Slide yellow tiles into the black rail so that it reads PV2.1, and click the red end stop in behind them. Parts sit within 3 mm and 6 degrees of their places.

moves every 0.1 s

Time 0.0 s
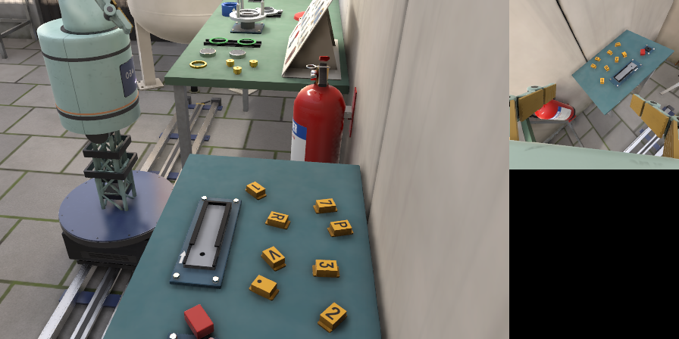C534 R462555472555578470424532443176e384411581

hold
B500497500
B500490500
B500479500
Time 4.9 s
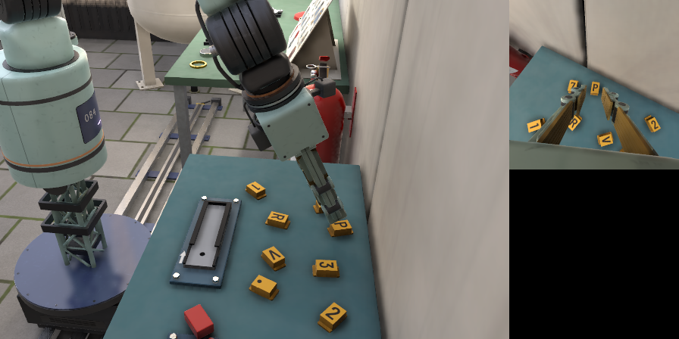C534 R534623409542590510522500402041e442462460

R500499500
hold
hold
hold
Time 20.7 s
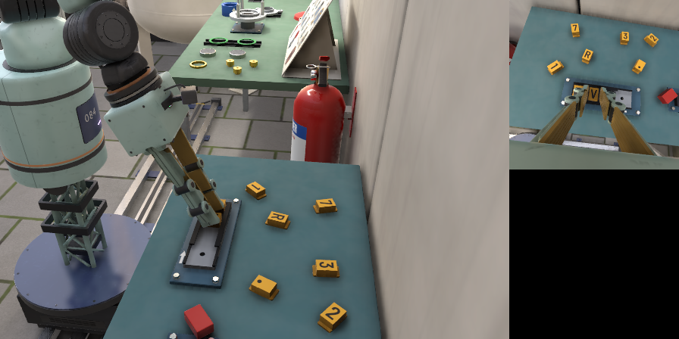C534 R481626411542590494488500401031e416445460

R507485491500496500500
R516491481500491499500
R525497470501486499500
R530499462501483499500
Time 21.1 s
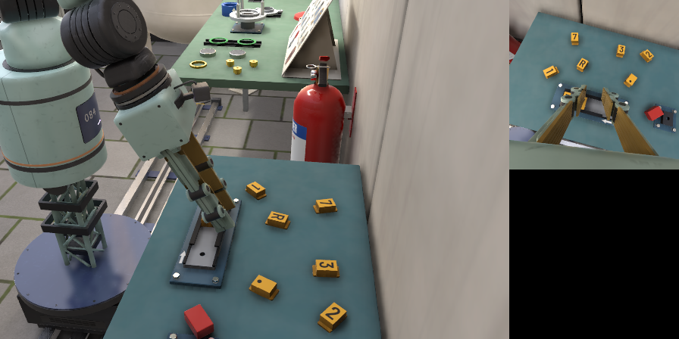C534 R489622401543590502504500400042e416447457

R534501458500481499500
R534500458499481498500
R535499458499481497500
R535500459500482497500
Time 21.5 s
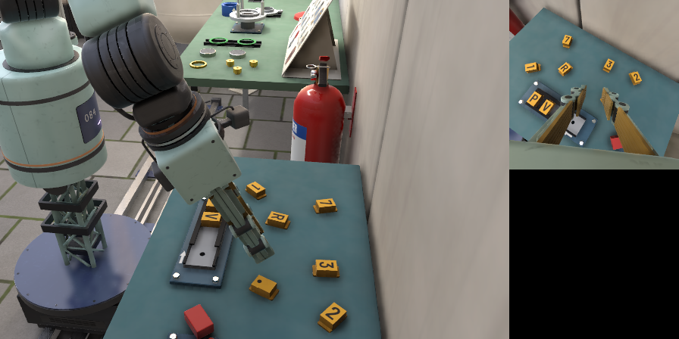C534 R503622383540591516533502406042e423463444

R534501460500483497500
R533500462499483496500
R531501465499484496500
R529500468499486496500
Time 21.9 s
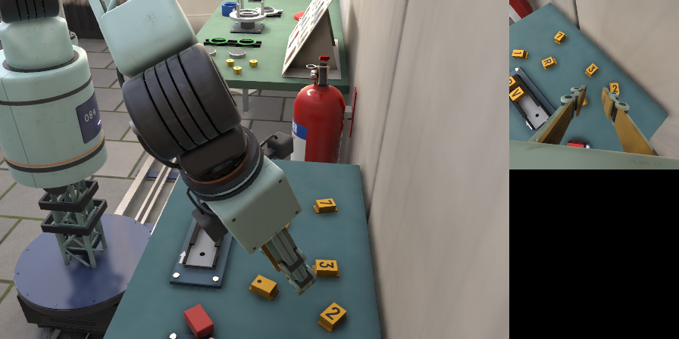C534 R516622366535590527556503417042e431485432

R527502471499487496500
R526504475499488496500
R524507480499491497500
R517510490500495497500
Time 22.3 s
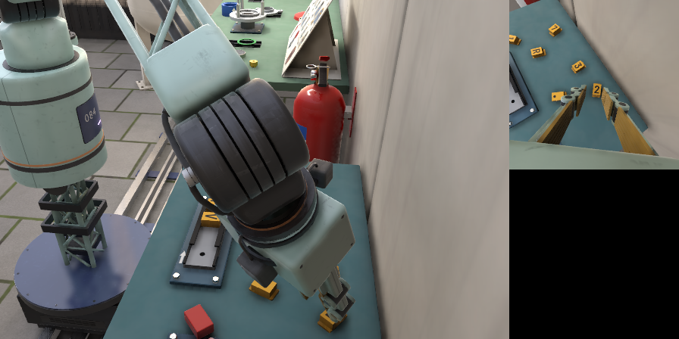C534 R526624356531590532569502428042e438509424

R510509499500498497500
hold
R502501501
hold
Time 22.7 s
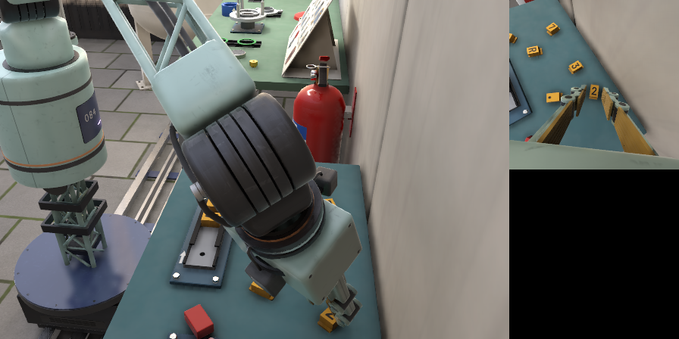C534 R527626357532589532570501429042e439513423

hold
hold
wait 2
R500500501
hold
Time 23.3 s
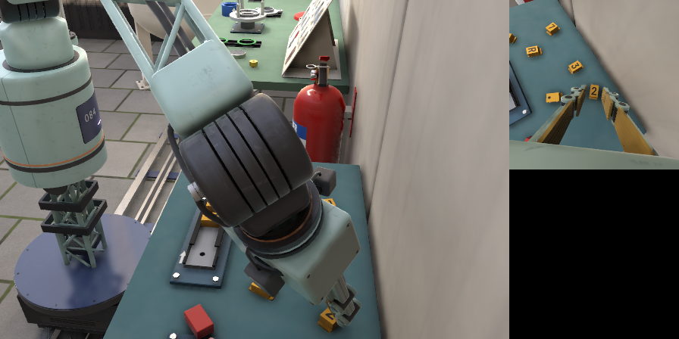C534 R527626357533589532570500429042e439512423

hold
hold
R503507502
R506514504
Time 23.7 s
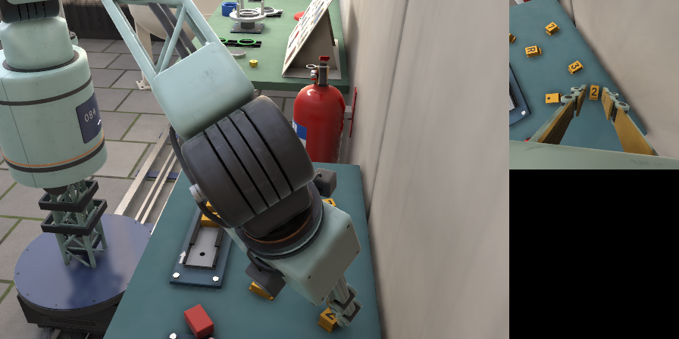C534 R528628357533589532570500429042e439512423

R506517505
R504513504
R502506502
hold
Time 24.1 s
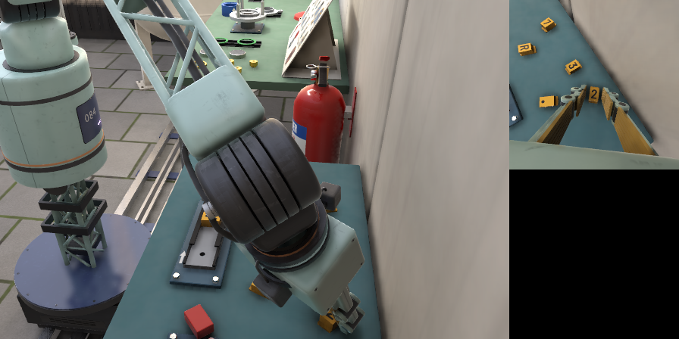C534 R530633359532589533570501429042e441515423

hold
R500500500499500500470
hold
R500500500500500500500
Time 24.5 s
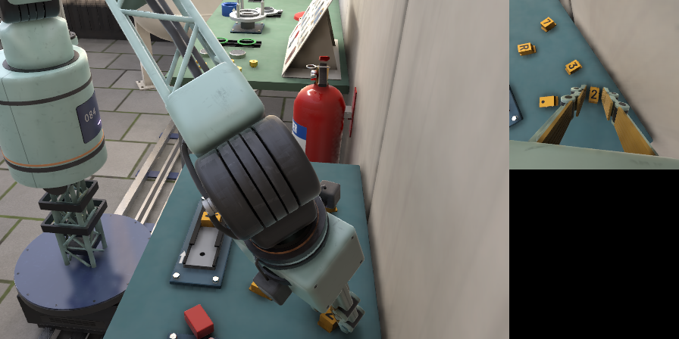C534 R530633359533589532570500429039e441514423

hold
R500500500
hold
hold
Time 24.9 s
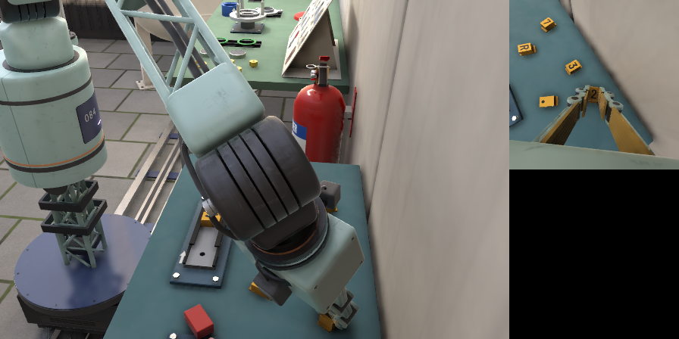C534 R530633359533589532570500429023e441514423

hold
R500492500
R499483500500501500500
R492478503500504500500
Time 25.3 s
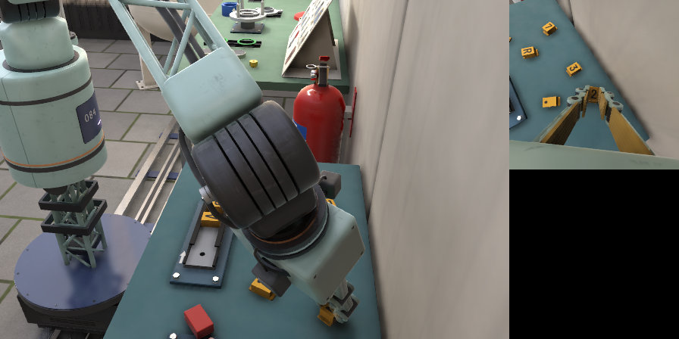C534 R529628359533589531569500428023e441512424

R483480506500508500500
R473486509500513500500
R466494511500516500500
R461500514501518501500
